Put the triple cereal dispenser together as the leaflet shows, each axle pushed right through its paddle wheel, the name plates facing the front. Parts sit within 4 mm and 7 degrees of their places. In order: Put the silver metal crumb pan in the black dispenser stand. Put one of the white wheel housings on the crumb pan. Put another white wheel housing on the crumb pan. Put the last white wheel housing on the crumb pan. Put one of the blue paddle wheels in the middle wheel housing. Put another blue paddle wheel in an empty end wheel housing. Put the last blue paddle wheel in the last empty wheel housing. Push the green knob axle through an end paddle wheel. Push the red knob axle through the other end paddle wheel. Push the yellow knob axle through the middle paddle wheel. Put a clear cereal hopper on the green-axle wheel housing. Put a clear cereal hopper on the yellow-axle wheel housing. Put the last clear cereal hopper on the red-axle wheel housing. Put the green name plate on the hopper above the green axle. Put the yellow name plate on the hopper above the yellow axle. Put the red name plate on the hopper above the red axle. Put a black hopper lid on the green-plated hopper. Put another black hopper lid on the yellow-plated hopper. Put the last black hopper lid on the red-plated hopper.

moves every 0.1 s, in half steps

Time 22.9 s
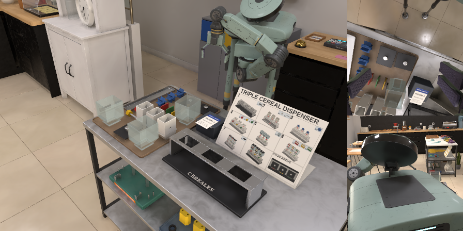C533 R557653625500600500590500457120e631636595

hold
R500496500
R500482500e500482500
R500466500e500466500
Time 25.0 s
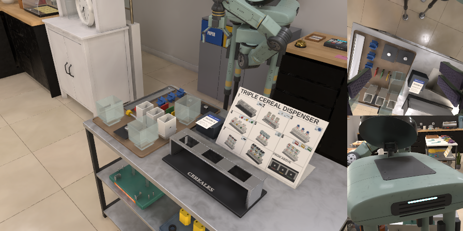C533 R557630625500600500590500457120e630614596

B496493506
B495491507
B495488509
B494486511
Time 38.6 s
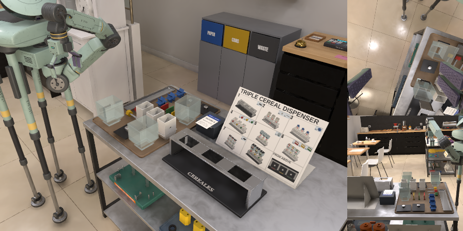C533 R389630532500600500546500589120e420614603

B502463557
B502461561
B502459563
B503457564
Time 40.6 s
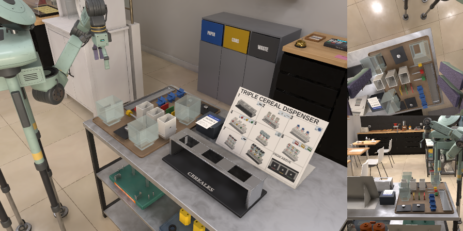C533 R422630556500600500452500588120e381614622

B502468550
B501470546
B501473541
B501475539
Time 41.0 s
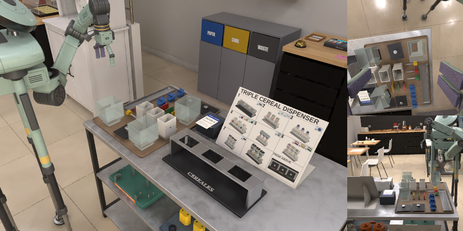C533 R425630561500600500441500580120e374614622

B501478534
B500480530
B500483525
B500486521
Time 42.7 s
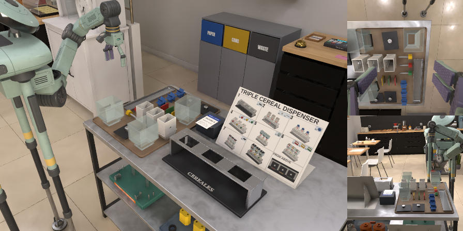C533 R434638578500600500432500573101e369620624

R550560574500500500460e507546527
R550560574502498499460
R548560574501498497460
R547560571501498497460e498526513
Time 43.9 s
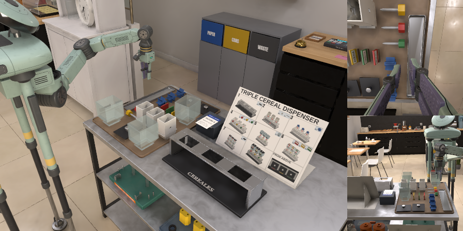C533 R465678625500600499429500571017e379642633

R546560567502496499500
R538552555
R529540541
R517522524
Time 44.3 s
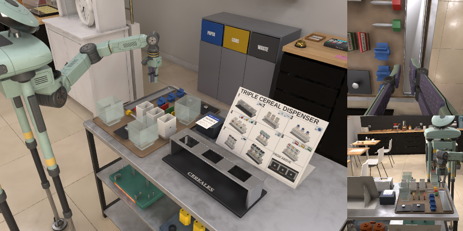C533 R473690638499600499428500570017e385648632

hold
hold
hold
hold
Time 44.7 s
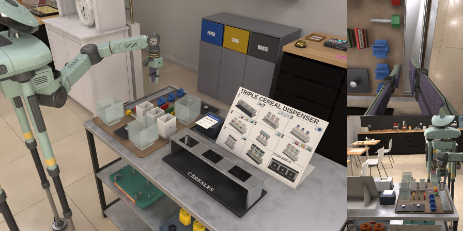C533 R474691639500600500428500570017e386649632

hold
R490496484500504500500
R480494471500506500500
R484494478
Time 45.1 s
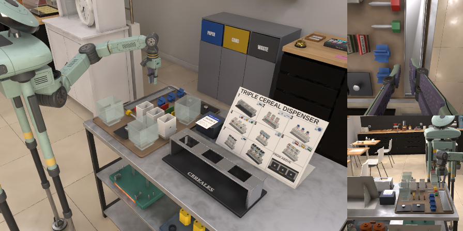C533 R471690635500600500430500572017e383648633

R495498491500502500500
hold
hold
R500520500
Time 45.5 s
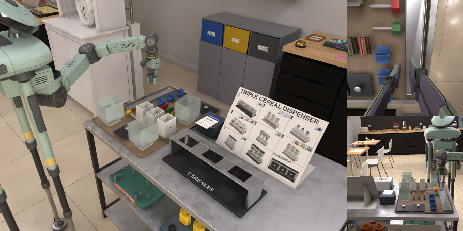C533 R471690634500600500431500572017e383648633

R500542500
R500560500
R501566497
R502562499499500498500
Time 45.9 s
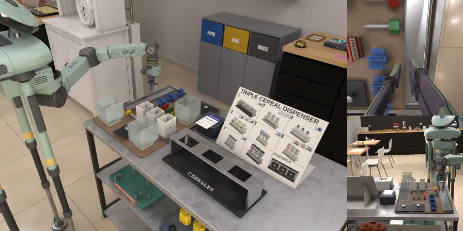C533 R471703634500600500431500572017e382654635

R500556500
R498550501
R500548500
R500546500
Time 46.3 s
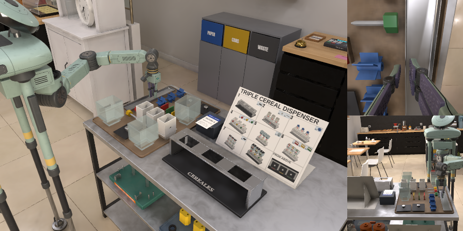C533 R471714634500600500431500572017e381660636

R500540500
R500524500
hold
hold
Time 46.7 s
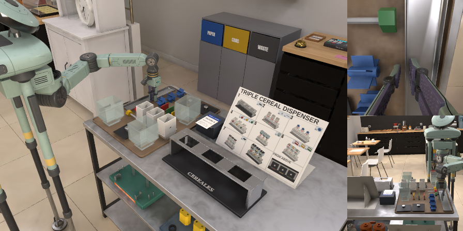C533 R471718634501600500431500572017e380663636

R500500500500500500483
hold
hold
hold
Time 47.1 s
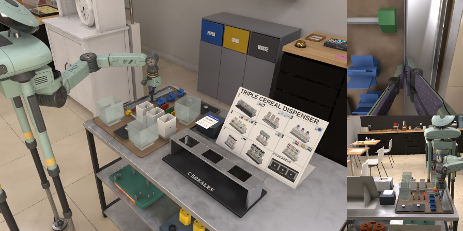C533 R471718634501600500431500572003e380663636

hold
hold
hold
hold
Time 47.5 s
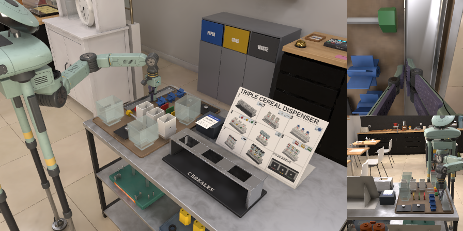C533 R471718634501600500431500572003e380663636

hold
hold
R500476500
R500450500
R499424498
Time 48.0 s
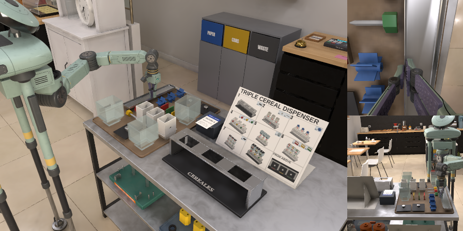C533 R471712634501600500431501572003e381660636

R503410495
R504400486501502502500
R506400475501508502500
R508408455500518500500
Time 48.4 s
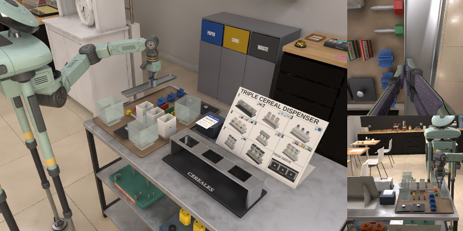C533 R472691630500600500434500575003e383650634

R511420439500526500500
R510434423500532500500
R508448413500534500500
R506460405500536500500
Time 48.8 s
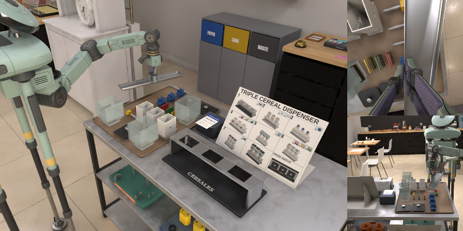C533 R474677613501600500454500589003e388642630

R505468403500536500500
R503474402500536500500
R499478397500536500500
R499484397500536500500
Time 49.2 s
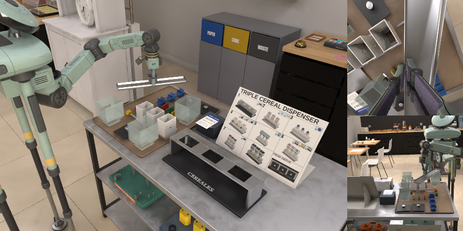C533 R475672591501600500480500598003e394639626

R497486398500536500500
R495488398499534503500
R494490394498536501500
R492494395500536500500
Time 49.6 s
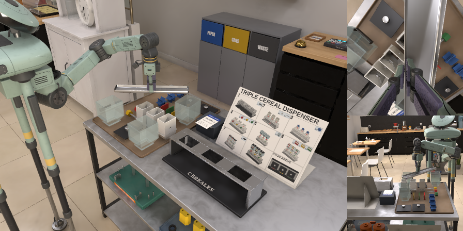C533 R474670568500600500507500600003e403638620

R491494398500536500500
R489496400500534500500
R489498405500532500500
R489498419500528500500
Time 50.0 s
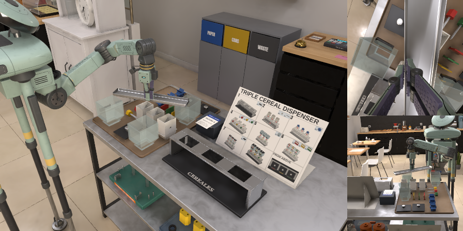C533 R471670547500600500532500595003e413637612

R491498437498522501500
R495498466498512501500
hold
hold
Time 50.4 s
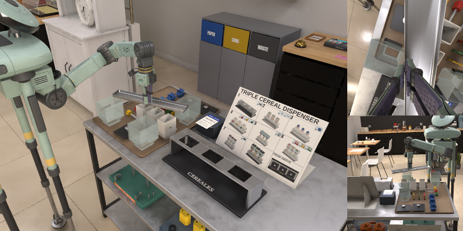C533 R470669540500600500539501592003e417636608

hold
hold
B500498500
B501493500
R502500499502500499500 B502487501
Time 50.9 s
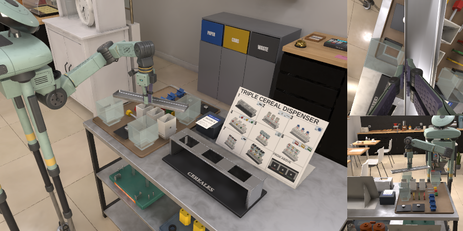C533 R471669540500600499539501592003e417637607

B503483501
B503478501
B504474502
B504470502
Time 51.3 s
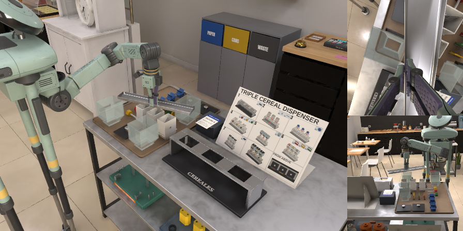C533 R479669535500600500538500592003e424636602

B505466502
B506463502
B506461502
B506460502
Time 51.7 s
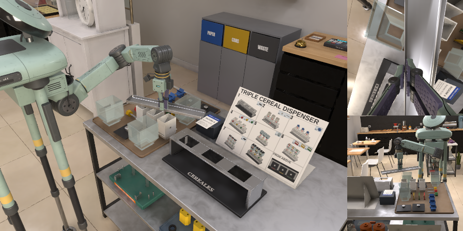C533 R491670526500600500538500593003e436636593

B506458503
B506458503
B506458502
B506458502
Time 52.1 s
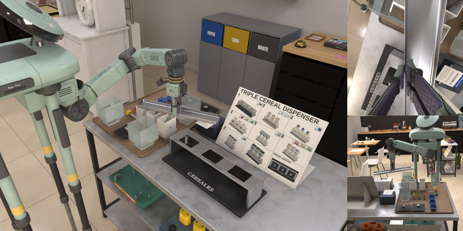C533 R506670516500600500537500593003e450636582

B506459502
B506461503
R498498501 B506464502
B505466502
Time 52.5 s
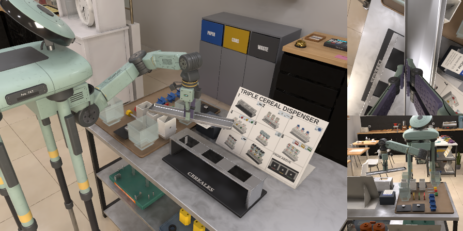C533 R519670506500600500537500593003e464636572

B504470502
B504473502
B503477501
B503482501
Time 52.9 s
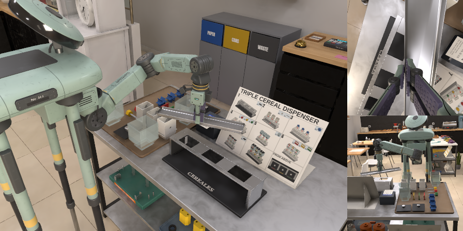C533 R529670500500600500536500593003e473636565

B502487501
B501492500
hold
hold
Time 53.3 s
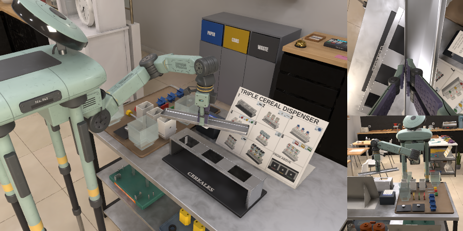C533 R532670497500600500536500593003e476636563

hold
hold
hold
R497500478500508500500
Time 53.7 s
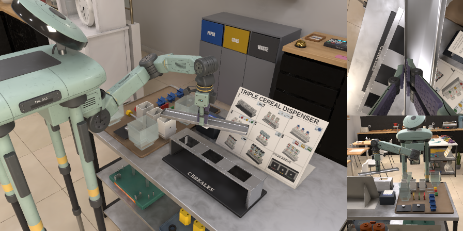C533 R532670498500600500536500593003e476636563

R490502453500516500500
R486504429502524499500
R483506413500530500500
R481510405500534500500
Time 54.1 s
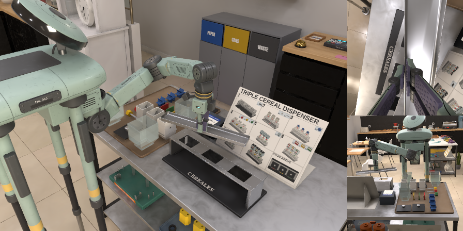C533 R529671484500600500551500586003e482636556

R481514405500532500500
R477520408500530500500
R477528415498524501500
R478544429497516499500
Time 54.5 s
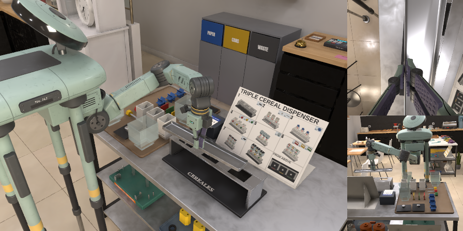C533 R525675464500600501569500572003e491638544

R479554446499508498500
R485556463500504500500
R490548476
R494526489
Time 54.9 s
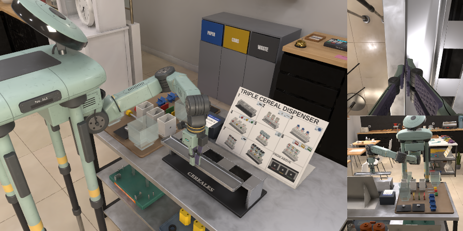C533 R521687454500600500572500569003e495642539

hold
hold
hold
hold
hold
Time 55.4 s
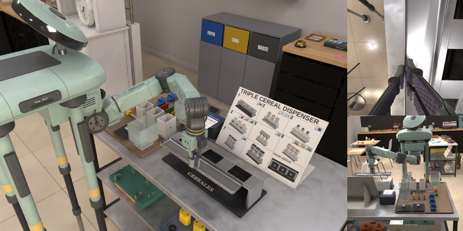C533 R521688454500600500572500569003e495643539

R500520500
R501546502
R503564501501502497500
R501572502
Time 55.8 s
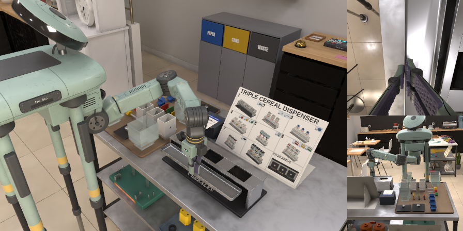C533 R521699454501600501573499569003e496647540

R501574502501502497500
R503570503
R509556508
R516536516
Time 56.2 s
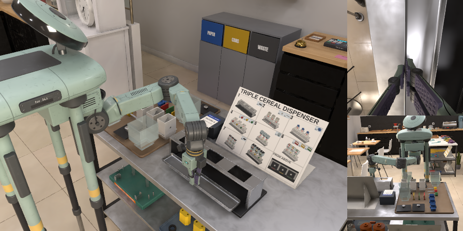C533 R523713456501600501573498568003e497654542

R524518526
R528506526
R518502517
R506502504501500497500
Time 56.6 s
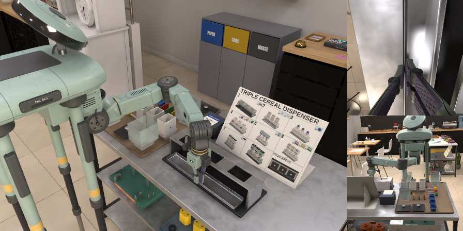C533 R527715460501600501573499568003e496656545

hold
R500500500
hold
hold
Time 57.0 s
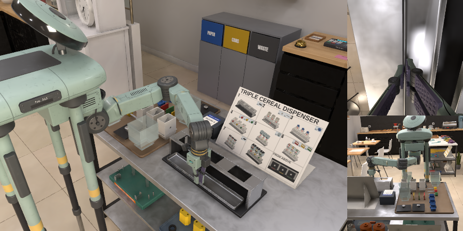C533 R527715460502600501573498568003e496656545

R500500500500500500512
hold
hold
hold
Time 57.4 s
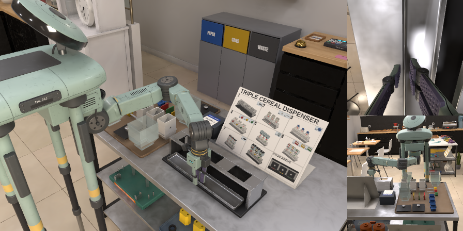C533 R527715460502600501573498568018e496656544

hold
hold
R496482495
R490468489498500501540
R478474480497500503540
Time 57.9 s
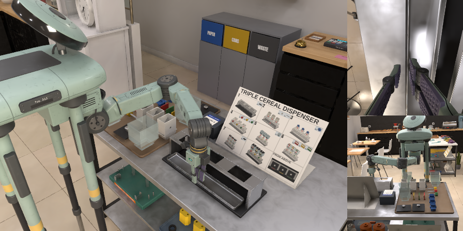C533 R525711458502600500573498568019e496654544

R469490472497500505540
R463500466497500505540
R464506468496500506536
R475520477
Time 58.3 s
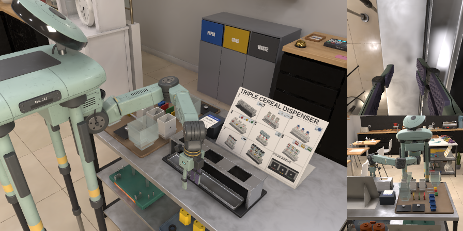C533 R518712452498600498573503568050e497654541

R491532492
R506528506501500497500
R518514517504500494500
R525506523506500494500
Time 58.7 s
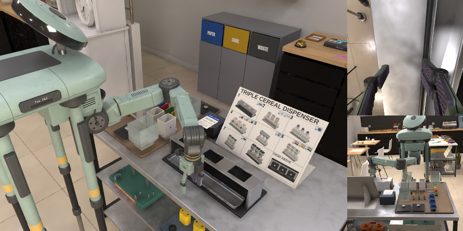C533 R520716453500600500573500568064e498656541

R525504525508500493500
R525504525508498491500
R527504525508498491500
R527504525508500491500
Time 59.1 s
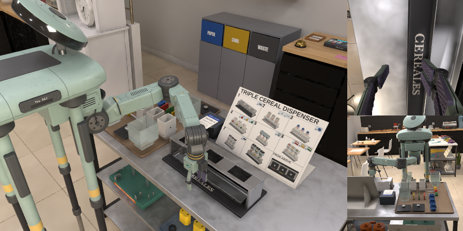C533 R526717459506600506572492568064e497654542

R524504521508500493500
R513502513
R506500504501500497500
hold
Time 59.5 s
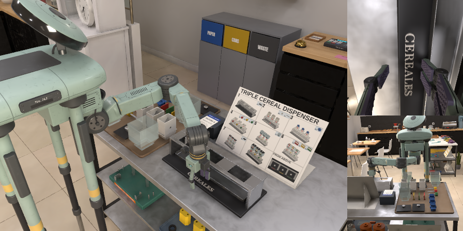C533 R528718461509599509572488568064e496653542

hold
R488492489494500506500
R475484477489500512500
R472474474487500513500
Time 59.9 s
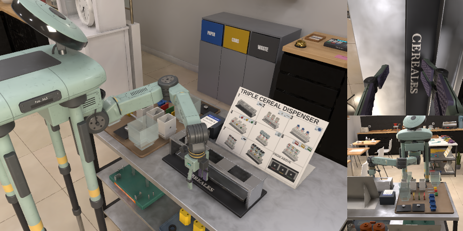C533 R525715458504600504573495569064e497654543

R475462477491500510500
R478446484494500506500
R478436493499498503500
R470444506501488502500
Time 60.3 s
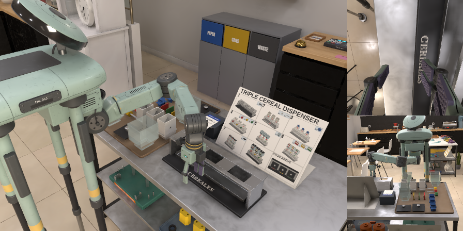C533 R520703455501600500571500570064e496650542

R458458519500478500512
R449464536500470500500
R444466546501466502500
R445468557501462502500
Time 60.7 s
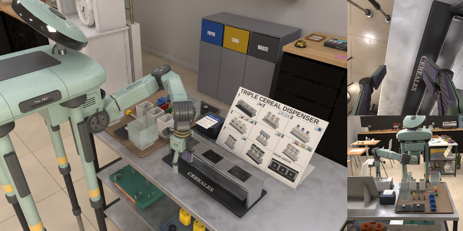C533 R508695464501600500553500585076e490644550

R452470565501462502500
R458472569501464502500
R461474570501464502500
R462476574501464502500
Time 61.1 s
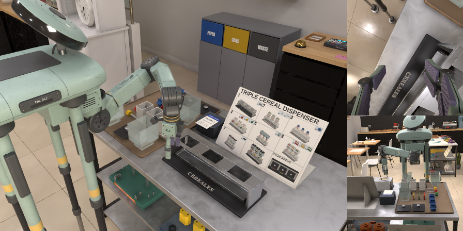C533 R499689479501600500528500596076e477640564

R467478577501464502500
R469480578501464502500e419490559
R471480582501462502500
R474482580501464502500
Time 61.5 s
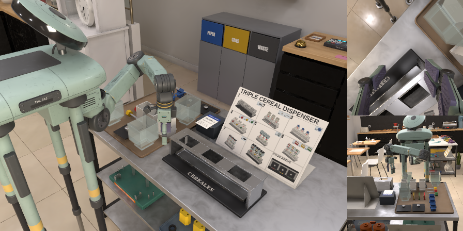C533 R492685496500600500500500600076e460639577

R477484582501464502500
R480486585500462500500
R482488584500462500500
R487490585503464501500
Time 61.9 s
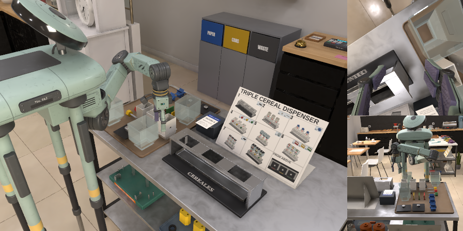C533 R488682514501600499473501596076e440641586

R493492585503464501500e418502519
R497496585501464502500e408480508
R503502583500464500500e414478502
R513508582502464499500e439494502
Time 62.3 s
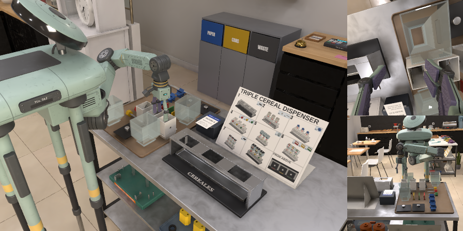C533 R488681532500600499448501585076e421640589

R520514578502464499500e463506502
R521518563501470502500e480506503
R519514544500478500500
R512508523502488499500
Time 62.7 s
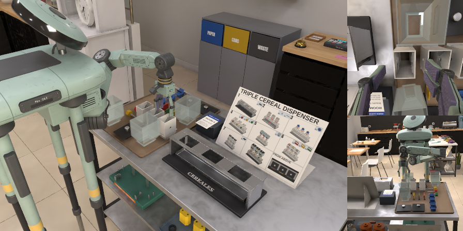C533 R492685545500600499432501573076e415641589

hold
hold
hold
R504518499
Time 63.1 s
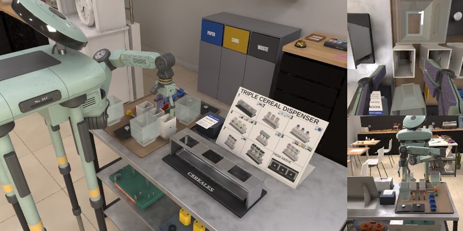C533 R492685545500600500431500573076e415641589

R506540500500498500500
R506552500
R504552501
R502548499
